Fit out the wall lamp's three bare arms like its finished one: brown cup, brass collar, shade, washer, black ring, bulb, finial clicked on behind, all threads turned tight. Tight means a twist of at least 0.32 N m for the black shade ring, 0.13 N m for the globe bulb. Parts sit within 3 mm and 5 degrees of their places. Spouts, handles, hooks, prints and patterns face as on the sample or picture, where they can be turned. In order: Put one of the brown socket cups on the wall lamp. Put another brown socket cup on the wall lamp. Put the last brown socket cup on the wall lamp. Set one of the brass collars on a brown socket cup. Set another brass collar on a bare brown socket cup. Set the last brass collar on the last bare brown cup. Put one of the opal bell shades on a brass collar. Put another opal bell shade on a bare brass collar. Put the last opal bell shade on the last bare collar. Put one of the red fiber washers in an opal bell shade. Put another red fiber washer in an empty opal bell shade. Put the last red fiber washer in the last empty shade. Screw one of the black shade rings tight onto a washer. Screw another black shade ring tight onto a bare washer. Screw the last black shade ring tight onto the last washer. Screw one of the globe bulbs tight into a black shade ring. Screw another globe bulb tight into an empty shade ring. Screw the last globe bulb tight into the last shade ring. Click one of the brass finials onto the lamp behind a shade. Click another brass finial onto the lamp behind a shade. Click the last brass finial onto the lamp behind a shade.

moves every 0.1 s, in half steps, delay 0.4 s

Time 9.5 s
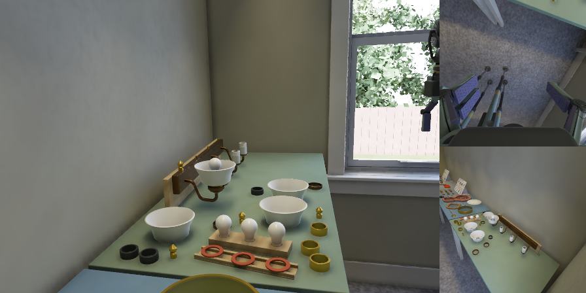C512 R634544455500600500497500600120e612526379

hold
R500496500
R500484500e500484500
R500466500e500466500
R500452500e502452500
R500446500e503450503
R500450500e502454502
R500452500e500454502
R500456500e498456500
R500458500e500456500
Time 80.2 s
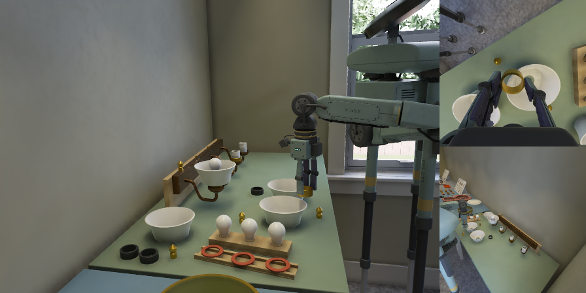C512 R558585495500600499431499427045e641536461

R475490611
R475488613e398472535
R475488615e384500536
R477488614e384504544
R475490611e386508553
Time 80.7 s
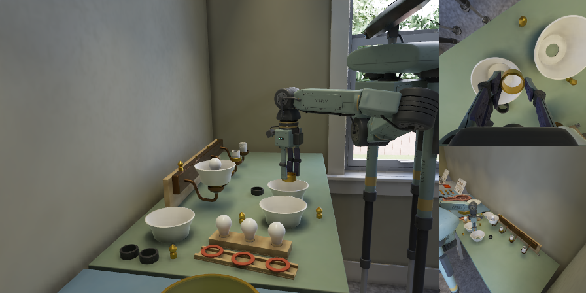C512 R552583524500600499431500427045e619527464

R475490611e390508564
R475490613e398500574
R477488614e409488580
R477488614e407506586
R477488612e415510590
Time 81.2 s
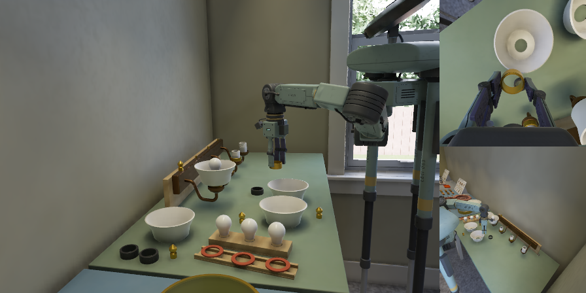C512 R546580553500600499431500427045e591524475

R475490611
R475488611
R477488612
R475488613
R475488613
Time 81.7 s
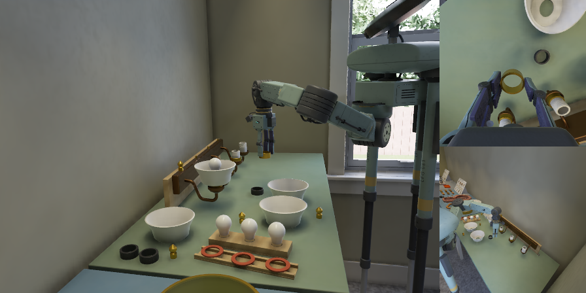C512 R540577582500600500431500427045e565525496

R475488613
R475490611
R475490611
R474492611
R474492611
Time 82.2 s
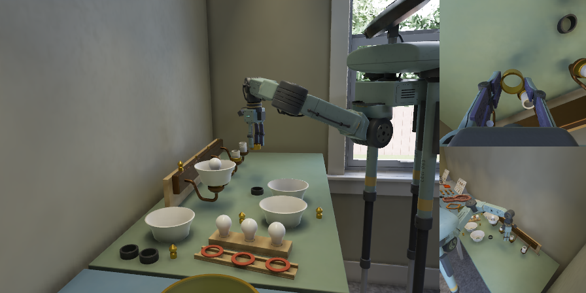C512 R534574611501600499431500427045e553521524

R475496605
R477502593
R483506568
R489510539
R493508515
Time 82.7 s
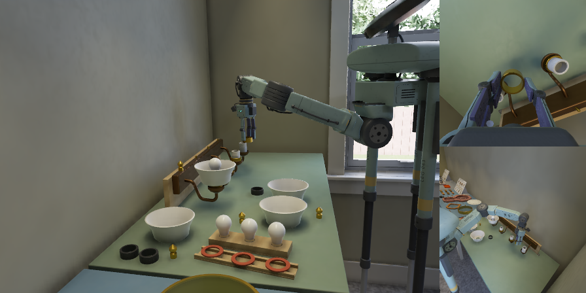C512 R528572640501600499431500427045e549522554

R495504505
hold
hold
hold
hold
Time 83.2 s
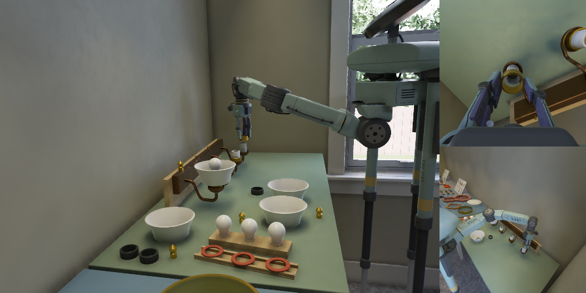C512 R525573656500600500431500427045e550525570

hold
R500510500
R498520502
R498528500
R500532500
R500546500
R500556500
R500552500
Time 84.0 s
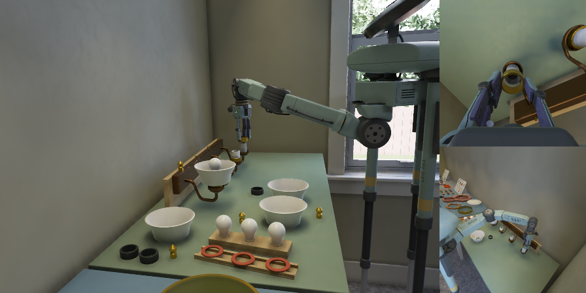C512 R524575656500600500431500427045e550526570

R500538500
R500520500
hold
hold
hold
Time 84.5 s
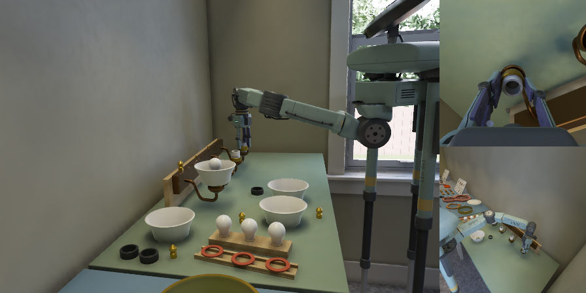C512 R524587656500600500431500427045e548531569

R500502500500500500510
hold
hold
hold
hold
hold
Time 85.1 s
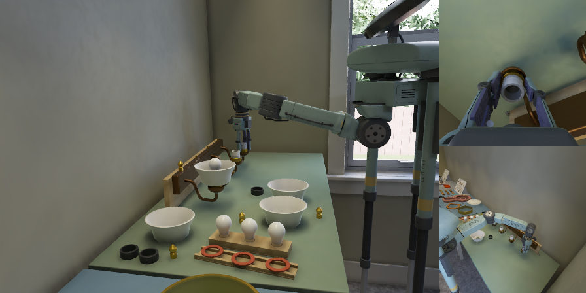C512 R524590656500600500431500427048e548532569

R500486500
R500468500
R500440498
R498422491500502500500
R487424464498512502500
R476440431495522505471
R472466404494530507500
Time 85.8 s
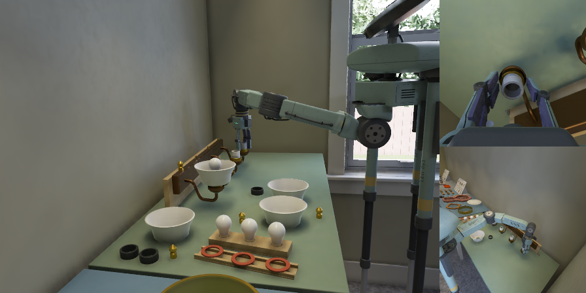C512 R524587656500600500431500427055e548531569

R472484394494534507500
R476498388492534507500
R478504387492534508500
R484506388494534509500
R488510387496536509500e512506388
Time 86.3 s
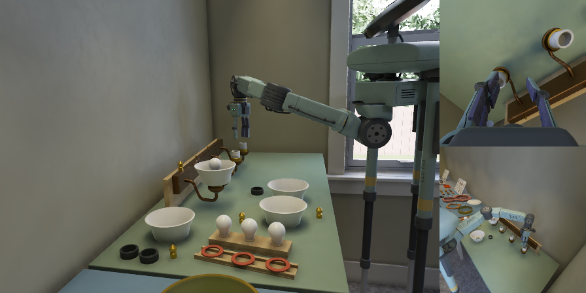C512 R520571644496600498422496437050e549522560

R494510388496536509500
R499512385496534509500
R507510387496534509500
R512512390498534508500
R518512391498534508500
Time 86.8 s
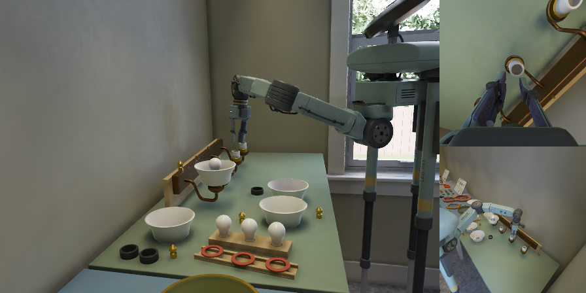C512 R516572615487599496408487464026e551521532

R525512389498534508500
R532510392498534510500
R537510398500534510500
R543512397500534508500e593554396
R548512402502532509500
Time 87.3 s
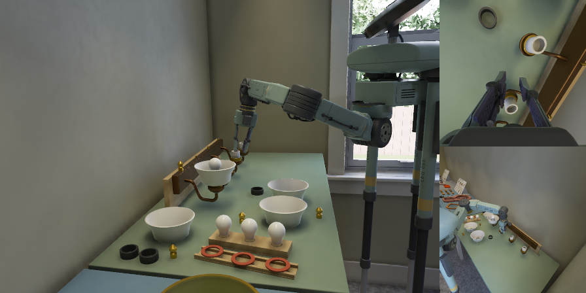C512 R518575586478597499403478494026e561524502

R556512402502534509500
R560510407502534509500
R565512410503534507500
R568512413503534507500
R576514416505534507500
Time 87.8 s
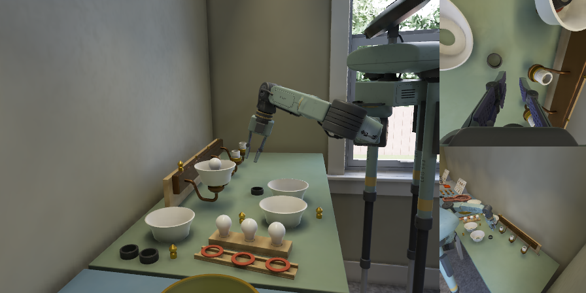C512 R528578560470595508408469523026e584536474

R577514421505534507500
R580518424505534505500
R581522428505534505500
R577528437505532503500
R571534446505528503500
